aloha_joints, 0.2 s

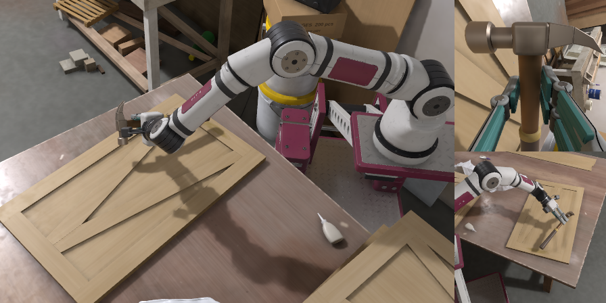R joints 79 65 6 72 -79 56 -132, 261 -728 102, -68 -44 -58, -59 -15 80, 24. Torso joints 421. Camera 1249 -463 1145, -66 -1 -75, -9 99 7
[1.372, 1.128, 0.104, 1.256, -1.383, 0.984, -2.309, 0.20, 0.421]

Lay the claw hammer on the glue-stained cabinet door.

[1.411, 1.129, 0.190, 1.182, -1.243, 1.010, -2.403, 0.00, 0.421]
